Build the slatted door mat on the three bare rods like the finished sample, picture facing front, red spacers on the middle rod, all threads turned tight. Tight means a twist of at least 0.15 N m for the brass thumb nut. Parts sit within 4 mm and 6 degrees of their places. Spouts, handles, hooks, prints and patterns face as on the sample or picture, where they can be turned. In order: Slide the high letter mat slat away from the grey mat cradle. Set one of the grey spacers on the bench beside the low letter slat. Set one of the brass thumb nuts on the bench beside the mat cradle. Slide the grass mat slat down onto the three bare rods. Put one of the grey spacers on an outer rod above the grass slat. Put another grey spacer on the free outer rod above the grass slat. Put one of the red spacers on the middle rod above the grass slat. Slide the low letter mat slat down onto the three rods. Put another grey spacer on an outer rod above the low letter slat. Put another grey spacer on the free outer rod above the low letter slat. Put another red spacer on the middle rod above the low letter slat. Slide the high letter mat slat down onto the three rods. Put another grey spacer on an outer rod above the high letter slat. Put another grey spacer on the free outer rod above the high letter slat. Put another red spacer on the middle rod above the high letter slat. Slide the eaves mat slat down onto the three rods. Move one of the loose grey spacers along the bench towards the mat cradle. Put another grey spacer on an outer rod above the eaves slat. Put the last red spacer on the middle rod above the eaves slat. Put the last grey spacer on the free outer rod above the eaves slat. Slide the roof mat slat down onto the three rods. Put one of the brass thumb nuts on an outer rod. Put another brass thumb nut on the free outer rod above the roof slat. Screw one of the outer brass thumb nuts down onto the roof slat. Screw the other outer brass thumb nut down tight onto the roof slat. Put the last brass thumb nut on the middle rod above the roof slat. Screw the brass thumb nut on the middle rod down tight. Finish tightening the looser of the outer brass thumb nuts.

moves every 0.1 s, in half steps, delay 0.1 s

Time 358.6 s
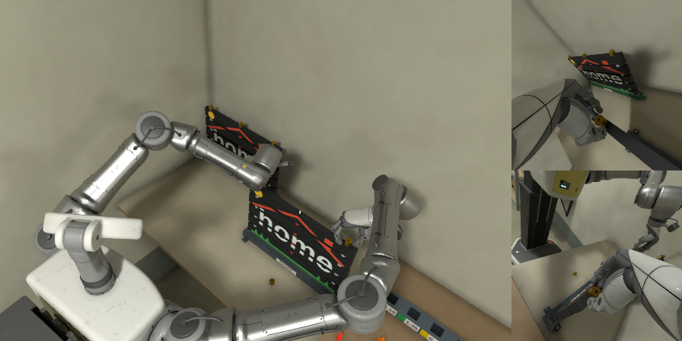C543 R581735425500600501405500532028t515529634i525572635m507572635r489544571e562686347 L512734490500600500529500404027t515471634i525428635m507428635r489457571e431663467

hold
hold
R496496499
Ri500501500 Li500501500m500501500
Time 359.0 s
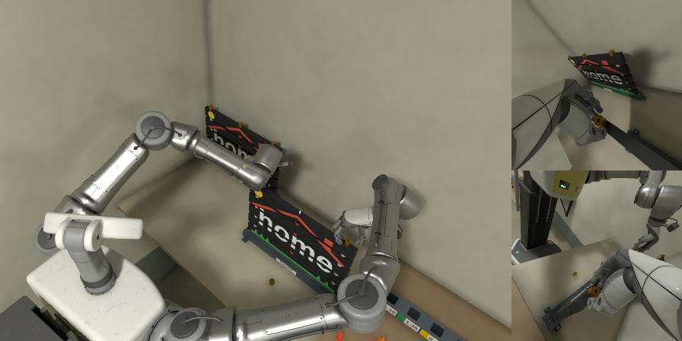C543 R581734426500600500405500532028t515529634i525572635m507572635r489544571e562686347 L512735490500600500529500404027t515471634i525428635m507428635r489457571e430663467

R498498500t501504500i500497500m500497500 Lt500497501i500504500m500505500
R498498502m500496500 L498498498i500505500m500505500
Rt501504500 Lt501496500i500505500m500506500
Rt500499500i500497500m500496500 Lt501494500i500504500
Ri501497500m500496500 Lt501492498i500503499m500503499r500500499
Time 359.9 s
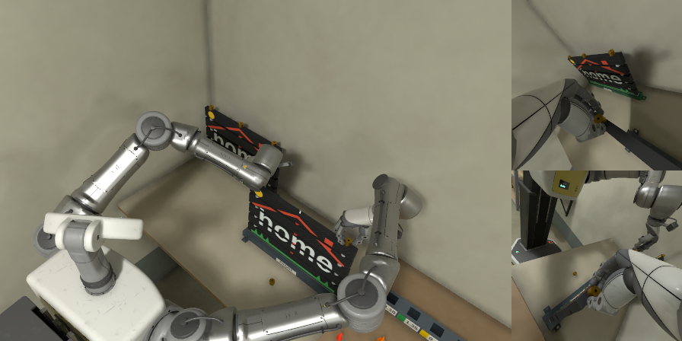C543 R582735426500600500405500532020t515531634i525567635m507566635r489544571e562686348 L512735490500600500529500404012t516464634i525434635m506437634r489457569e431663467

Rt500502500i500501501m500501501 Lt501482494m500506498r500500497
Rt501515496i499496499m500495498r500500499 Lt501481494i499510497r500499497
Rt503529489i498488495m499488494r500500497 Lt501482494r500499497
Rt504533486i498486494m499486493 Lt501483495i499509498m500505498r500499497
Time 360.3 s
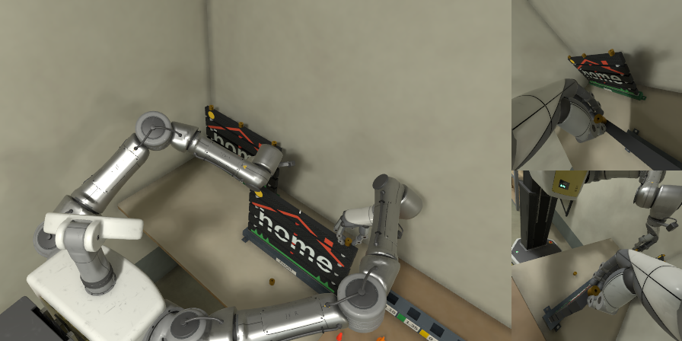C543 R582735426500600500405500532015t516534634i525565635m507564634r489544571e562686348 L512735490500600500529500404012t516465634i526435635m506437634r489456565e431663467

Rt503531487i499487495m499486493r500500497 Lt501484495i498507498m500504498r500499497
Rt503530488m500486494r500500497 Lt500486496
Rt503528489i498489496m500487494r500500497 Lt500488497i499505498m500502499r500499498
R494496501500512500500t502526490i498490497m500489495r500500497 L496498499500510500500t500489497r500499499
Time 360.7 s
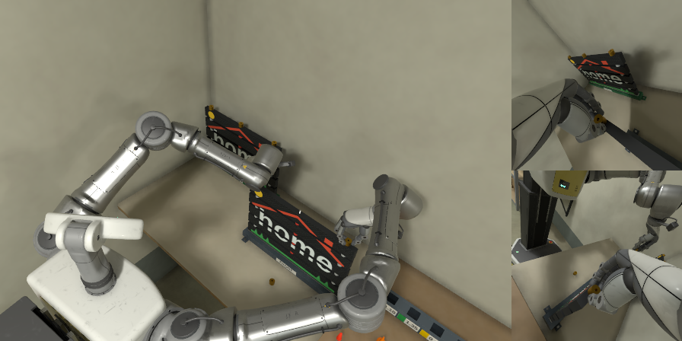C543 R582735426500600500405500532013t516535634i526564634m507563634r489544567e562686348 L512735490500600500529500404013t516465634i525435635m507437634r489455562e431663467

R494496501500528500500t502524491i498492497m499490495r500501497 L496498499500526500500t500490497r500499499
R494496499500560500500t502522492i499493497m499491496r500501497 L496498501500556500500t500491497
R494496499500596498500t501520494i499494498m500492497r500501497e497480406 L496498501500588500500t500491497e433498548
R494496499502616498500t501519494 L496498499500604498500t500489497i499506498
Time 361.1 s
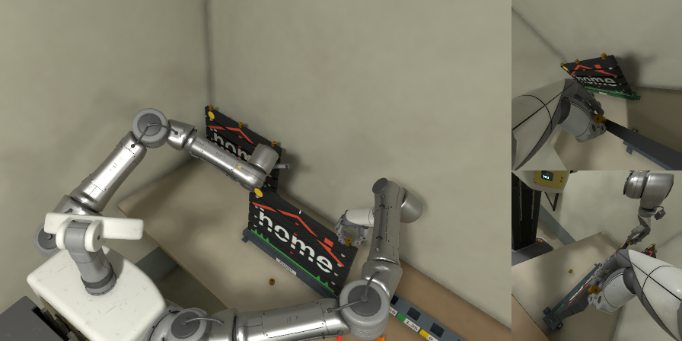C543 R582735426500600499420500559013t516534634i525564634m506564634r489545563e562684336 L512735490499600500501500400013t516465634i526434635m507437635r489454560e422661473

R496498499502620500500t501519494r500501498 L496498499500610498500t500486496i499507498m500504498e413516561
R498498500504614499500t501518494i499495498m499493497 L498498498498604498500t500485495i498508497m500505498
R498498500504606499500t501517495r500501499 L498498500498596498500t500486496
R496498501504600499500t501517495 L498498500498590498500t500487496e447532537
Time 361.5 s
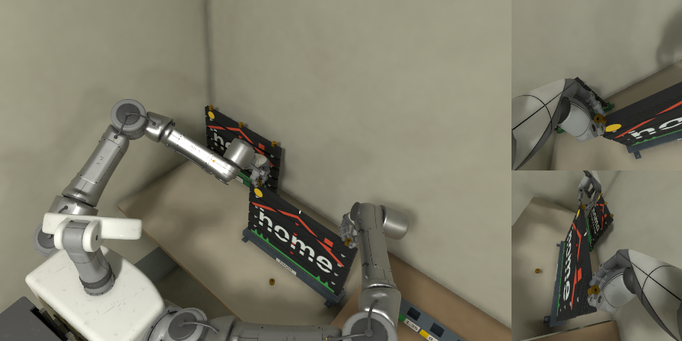C543 R582735426500600498490502599014t516534634i525564634m507564635r489546560e558679318 L512735490499600500432499427012t516464634i526434635m507436635r489454560e405665484

R496498501504596499500t501518494i499494498m500492496 L498498498500588498500t500487496
R496498501502596500500t501520493e499492506 L498498498500588498500t500486496
R498498500502600498500t501520493i499494498 L500498498498590498500t499486496i499509498
R498498500502602498500t501521492i499493498m499491496 L500496498498592498500t499486496e508592533
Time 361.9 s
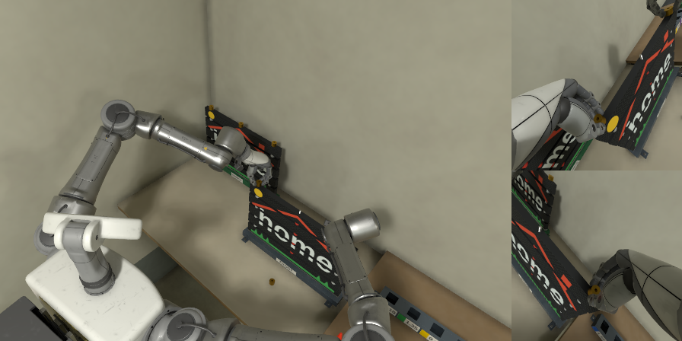C543 R582735426499600499556501583014t516534634i525564634m507564634r489546560e557677317 L512735490499600501402499482013t516464634i525434635m507436635r489454560e399672489

R498496500502608498500t501522492i499492498m499490496 L499498496500598498500t499486496e528620531
R498496500500616498500t501522492e506482599 L496498499500604500500t499487496i499506498m500503499
R498496500498620498500t501522492 L497498497498610500500t499490497i499504498m500502499
R498496498498622498500t501521493 L497498495498612502500t498492497
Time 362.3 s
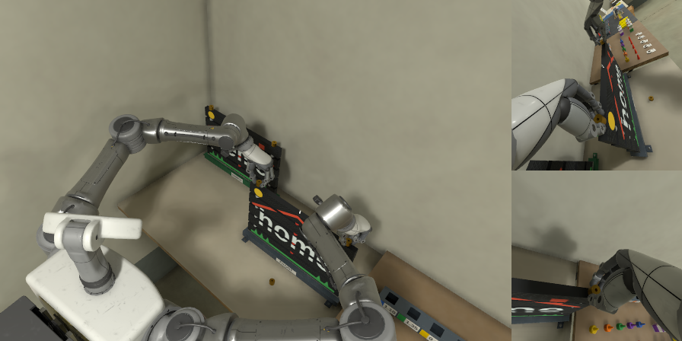C543 R582735426499600501598501518013t516535634i525564635m506564635r489546560e558674333 L512734490500600501414500551013t516464634i526435635m507437635r489454560e408691492

R498496498498608498500t501512497i499496499m500494498e491486615 L497498495500600500500t499496499i499502500m500501500
R498496498498578498500t500501500i500499500m500499500 L495498495500572502500t500499500i500501500m500501500
R495496497498546498500t500499500i500501500m500501500 L494498493500542502500t500499500i500500501m500499500
R495496497498520498500 L492498494501518504500t500499500i500499500
